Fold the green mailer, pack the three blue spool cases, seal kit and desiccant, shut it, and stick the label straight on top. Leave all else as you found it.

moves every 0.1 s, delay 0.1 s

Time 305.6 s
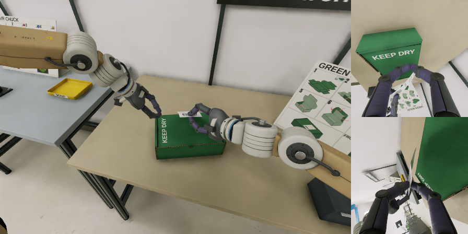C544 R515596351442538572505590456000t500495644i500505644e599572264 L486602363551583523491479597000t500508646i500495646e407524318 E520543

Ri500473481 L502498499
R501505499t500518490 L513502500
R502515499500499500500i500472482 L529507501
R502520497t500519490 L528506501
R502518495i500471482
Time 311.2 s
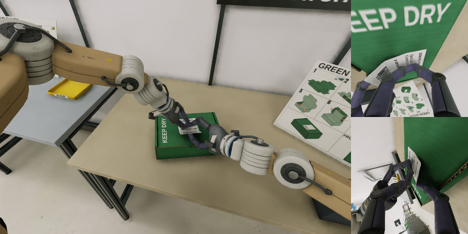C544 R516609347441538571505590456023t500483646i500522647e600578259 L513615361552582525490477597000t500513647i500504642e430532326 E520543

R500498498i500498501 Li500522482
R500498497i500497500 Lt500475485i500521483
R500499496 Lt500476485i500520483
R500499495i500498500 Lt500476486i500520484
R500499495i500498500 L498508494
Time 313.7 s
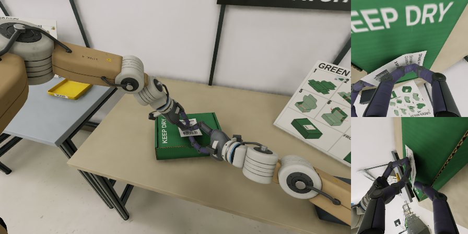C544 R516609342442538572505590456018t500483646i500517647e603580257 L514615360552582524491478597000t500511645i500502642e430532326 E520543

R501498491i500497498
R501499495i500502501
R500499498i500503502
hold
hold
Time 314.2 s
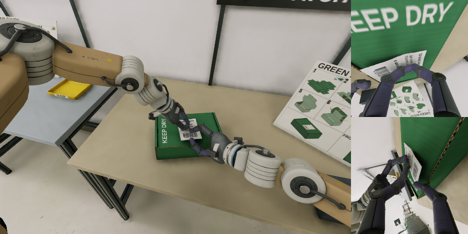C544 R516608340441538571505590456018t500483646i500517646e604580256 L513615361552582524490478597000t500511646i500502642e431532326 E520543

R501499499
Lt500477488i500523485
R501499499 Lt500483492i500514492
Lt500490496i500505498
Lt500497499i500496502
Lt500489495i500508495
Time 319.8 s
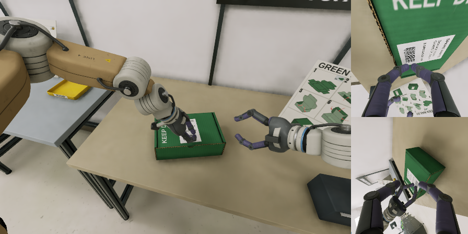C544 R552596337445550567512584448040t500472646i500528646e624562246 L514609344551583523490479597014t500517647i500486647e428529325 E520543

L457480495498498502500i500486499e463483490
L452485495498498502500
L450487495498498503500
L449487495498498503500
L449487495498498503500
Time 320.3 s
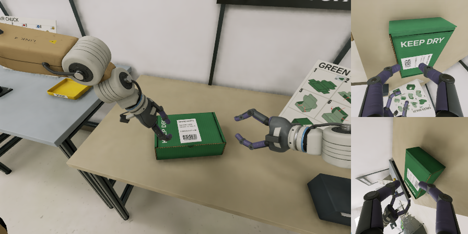C544 R552596337445550567512584448040t500472646i500528646e625562246 L490601342547585523487481597039t500529647i500473646e406523318 E520543

L450488494498498503500
L449487494498498503500
L450487494498498503500e466501473
L462490495499499503500
L482495497499499502500
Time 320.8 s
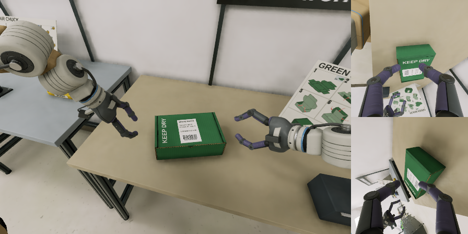C544 R552596337445550567512584448040t500472646i500528646e625562246 L465595340543588522484483597039t500529647i500472646e386525304 E520543

L496498499
hold
hold
hold
hold
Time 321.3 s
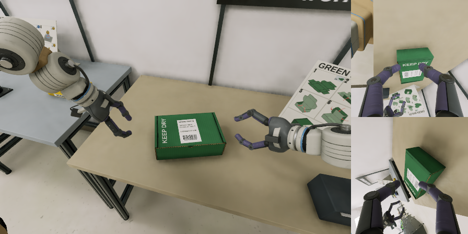C544 R552596337445550567512584448040t500472646i500528646e625562246 L464595340542588521484484597039t500529647i500472646e386525304 E520543

hold
hold
hold
hold
hold
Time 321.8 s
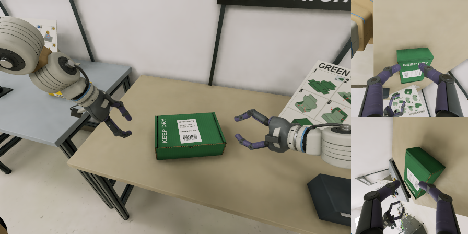C544 R552596337445550567512584448040t500472646i500528646e625562246 L464595340542588521484484597039t500529647i500472646e386525304 E520543

done
